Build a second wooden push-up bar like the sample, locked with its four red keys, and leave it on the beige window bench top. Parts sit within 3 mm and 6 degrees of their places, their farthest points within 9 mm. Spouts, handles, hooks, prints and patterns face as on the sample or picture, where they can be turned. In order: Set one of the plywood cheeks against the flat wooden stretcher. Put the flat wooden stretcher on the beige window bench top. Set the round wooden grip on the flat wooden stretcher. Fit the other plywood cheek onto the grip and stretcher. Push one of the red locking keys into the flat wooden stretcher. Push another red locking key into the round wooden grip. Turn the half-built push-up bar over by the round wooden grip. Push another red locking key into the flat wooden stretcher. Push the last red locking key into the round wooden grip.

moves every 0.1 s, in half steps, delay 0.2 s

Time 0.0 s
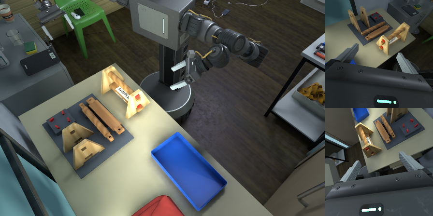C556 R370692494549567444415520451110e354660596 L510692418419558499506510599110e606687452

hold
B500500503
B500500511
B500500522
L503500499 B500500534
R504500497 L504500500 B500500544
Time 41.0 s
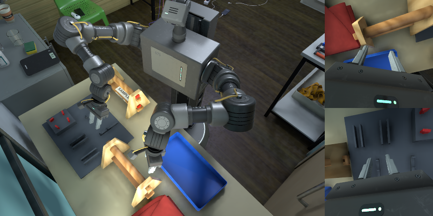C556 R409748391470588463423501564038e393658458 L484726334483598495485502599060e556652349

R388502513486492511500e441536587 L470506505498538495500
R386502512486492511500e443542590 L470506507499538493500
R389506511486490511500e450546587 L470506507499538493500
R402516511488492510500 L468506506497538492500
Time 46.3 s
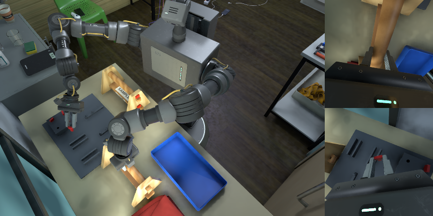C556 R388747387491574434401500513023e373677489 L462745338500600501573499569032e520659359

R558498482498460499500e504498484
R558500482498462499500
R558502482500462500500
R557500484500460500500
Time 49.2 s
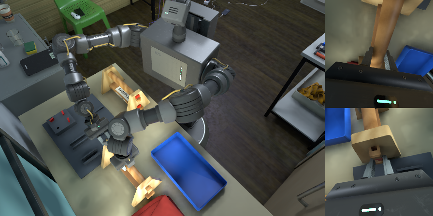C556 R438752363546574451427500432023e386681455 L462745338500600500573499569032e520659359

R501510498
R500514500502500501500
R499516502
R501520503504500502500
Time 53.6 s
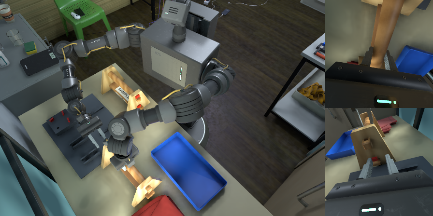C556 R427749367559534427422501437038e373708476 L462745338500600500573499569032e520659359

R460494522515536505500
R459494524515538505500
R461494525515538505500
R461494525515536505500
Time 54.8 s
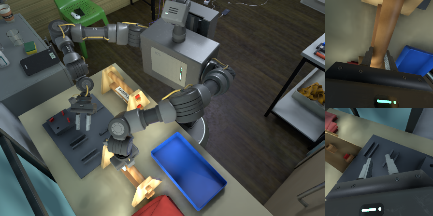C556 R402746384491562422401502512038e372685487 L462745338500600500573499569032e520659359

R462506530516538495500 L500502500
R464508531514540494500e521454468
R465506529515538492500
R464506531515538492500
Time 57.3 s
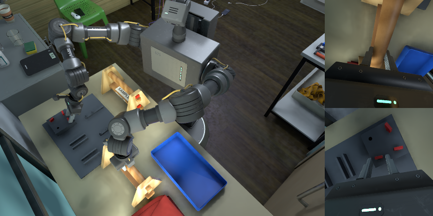C556 R376759406457587476451500587038e380672470 L462745338500600500573499569032e520659359

R500504500
hold
R500500500500500500463
hold
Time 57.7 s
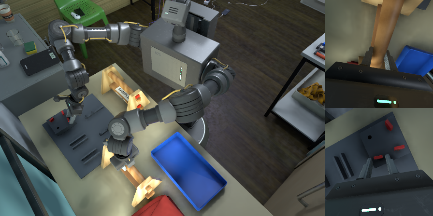C556 R376761407457587476450500587038e380673470 L462745338500600500573499569032e520659359

hold
hold
R500498500500498500500
R500494500500492500500
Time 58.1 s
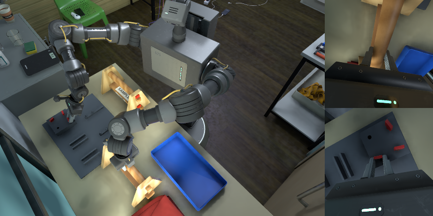C556 R376761407457587476450500587023e380673470 L462745338500600500573499569032e520659359

R500486500500486500500
R500474500500486500500
R500464500500490500500
R500456500500494500500
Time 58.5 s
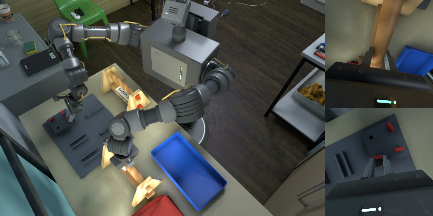C556 R376758407459587472444500583023e379672474 L462745338500600500573499569032e520659359

R501456498
R505468494500494500500
R512482490500488500500
R522488484500478500500
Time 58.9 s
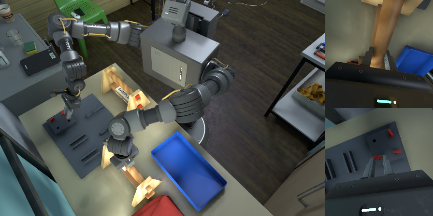C556 R376750406460587471440500580023e379668477 L462745338500600500573499569032e520659359

R530486480500470500500
R534482477500466500500e499490511
R538480474498464499500e501488512
R539480472498462499500
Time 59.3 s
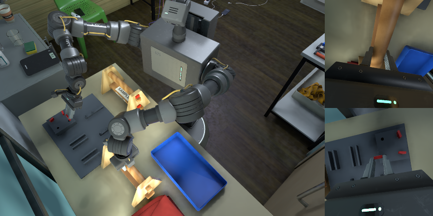C556 R382747402466587464426499567023e379667478 L462745338500600500573499569032e520659359

R540482473500460500500
R538482474500460500500
R538482474501462498500
R539480475499462497500
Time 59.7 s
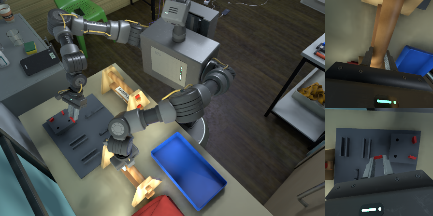C556 R390743397477587456410499544023e379666480 L462745338500600500573499569032e520659359

R539480475500462500500
R539480475500462500500
R539482475500462500500
R539482475498462499500
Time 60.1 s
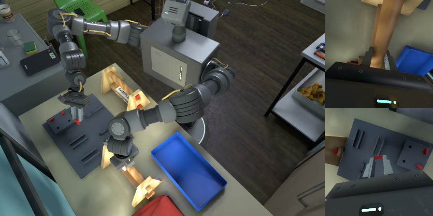C556 R398739392491587451402500518023e379665480 L462745338500600500573499569032e520659359

R539480477498462499500
R540480478500462500500
R540482478500462500500e510488485
R540482478500462500500
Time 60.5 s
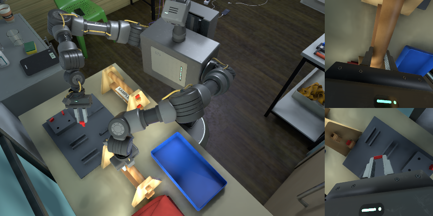C556 R406735387505587450400500491023e380665478 L462745338500600500573499569032e520659359

R539480477500462500500
R539480477501462498500
R540480478499462497500
R539480480498462499500
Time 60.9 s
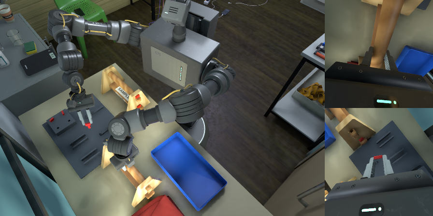C556 R415731382518587454407500464023e383663473 L462745338500600500573499569032e520659359

R538482479500462500500
R544484471500464500500
R549490464500468500500
R550500458500478500500
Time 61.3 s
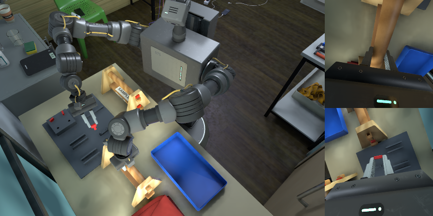C556 R423727378530587460420500440023e386661467 L462745338500600500573499569032e520659359

R548508455500488500500
R537510463
R524508474
R513504488
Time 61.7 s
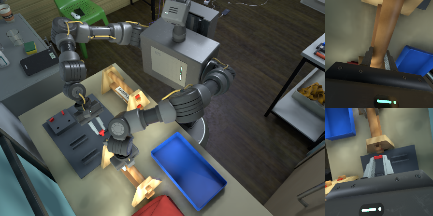C556 R433728369534587464427501432023e393662456 L462745338500600500573499569032e520659359

R504500496
hold
hold
hold
R506504492
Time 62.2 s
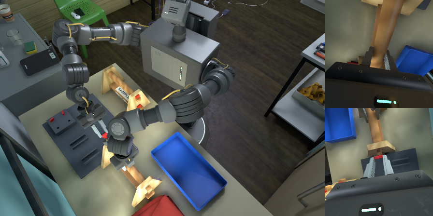C556 R434728368534587464427500432023e394662454 L462745338500600500573499569032e520659359

R514508485498500499500
R519508480
R516504481
R512504486
R508506493
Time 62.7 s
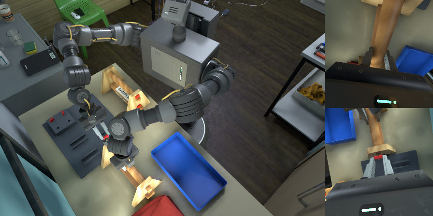C556 R437729365535586463427500432023e395663451 L462745338500600500573499569032e520659359

R504508497
R501510498
R500514500502498501500
R500516500
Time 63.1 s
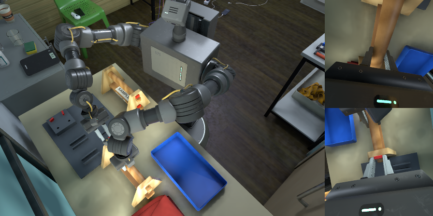C556 R439731363535586463427500432023e396664450 L462745338500600500573499569032e520659359

R499520502504500502500
R499522502
R499512502502500501500
R500500500500500500510
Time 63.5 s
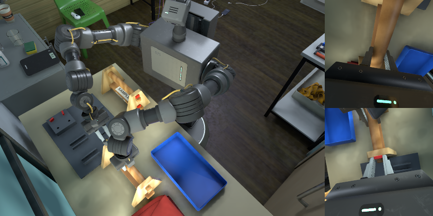C556 R439733363535586463427500431023e396665449 L462745338500600500573499569032e520659359

R500498500500500500506
hold
hold
hold
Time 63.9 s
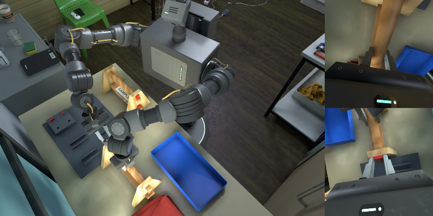C556 R439733363535586463427500431033e396665449 L462745338500600500573500569032e520659359

hold
hold
hold
R500500500498500499500
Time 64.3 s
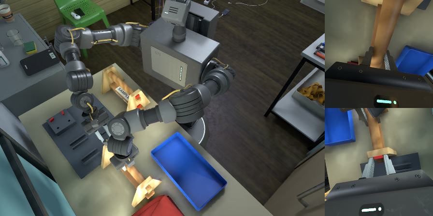C556 R439733363535586463427500431029e396665449 L462745338500600500573499569032e520659359

R501494498492500494500
R502490496485500486500e470516529
R502486496478500478500e455532540
R502484496475500474500e448548545
R502482496472500475500
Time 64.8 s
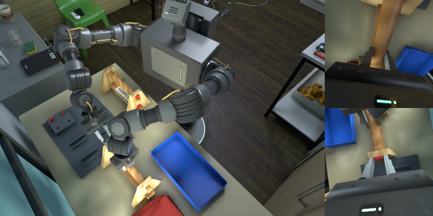C556 R439731363540581457427499431029e390669454 L462745338500600500573499569032e520659359

R504480497471500474500
R501484494471500472500
R496490489473500473500
R492496485474500476500
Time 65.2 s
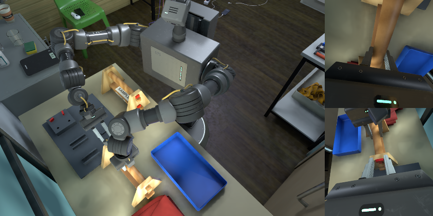C556 R439728362552565444427499432029e383677461 L462745338500600500573499569032e520659359

R488498483477500479500
R489500486483500485500
R490502488488500489500
R496510494
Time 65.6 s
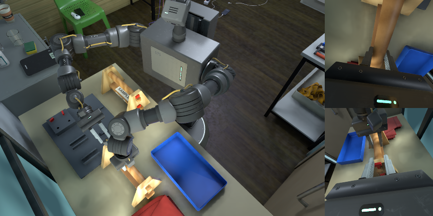C556 R438726359562542434427500432029e377692467 L462745338500600500573499569032e520659359

R499518497
R500524500502500501500 L501504498
R500530500504500502500
R499540502
